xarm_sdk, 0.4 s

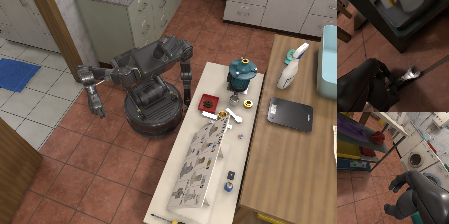R 263 -472 772, 11 -11 -99, 98 -16 13, 35, tips 15 22 125, 24 72 126, 6 72 125, -10 40 66, -21 39 60. L 229 300 5, -9 -7 -99, -81 -57 11, 3, tips 17 -33 107, 18 -57 108, 7 -45 63, -10 -42 56, -22 -42 51. Base. Camera 1206 -567 1976, -49 29 -82, 56 83 -4
right.set_servo_cartesian([262.9, -471.5, 772.3, 172.7, 5.2, 79.9])
right.set_gripper_position(313)
right.move_thumb(15.0, 21.7, 124.6)
right.move_index(23.6, 72.1, 125.8)
right.move_middle(6.3, 71.9, 125.1)
right.move_ring(-9.8, 40.1, 66.2)
right.move_little(-21.1, 38.7, 59.7)
left.set_servo_cartesian([229.0, 300.3, 4.7, 173.4, 0.0, -55.1])
left.set_gripper_position(28)
left.move_thumb(17.5, -33.3, 106.8)
left.move_index(18.3, -57.5, 108.2)
left.move_middle(6.6, -45.4, 62.5)
left.move_ring(-10.1, -42.3, 56.0)
left.move_little(-22.1, -42.0, 50.5)
base.move(0.0, 0.0, 0.0)

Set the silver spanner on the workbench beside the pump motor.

right.set_servo_cartesian([263.0, -471.5, 772.1, 172.8, 5.2, 79.9])
right.set_gripper_position(315)
right.move_thumb(15.2, 21.2, 124.5)
right.move_middle(6.2, 71.2, 125.0)
right.move_ring(-9.8, 40.2, 66.2)
right.move_little(-20.8, 38.6, 59.8)
left.set_servo_cartesian([229.3, 301.4, 17.2, 173.5, 0.0, -55.1])
left.set_gripper_position(0)
left.move_thumb(17.6, -39.1, 104.3)
left.move_index(19.4, -52.0, 105.5)
left.move_middle(6.6, -45.0, 62.9)
left.move_ring(-10.6, -41.8, 56.7)
left.move_little(-21.7, -42.0, 50.4)
base.move(0.0, -0.1, 0.0)
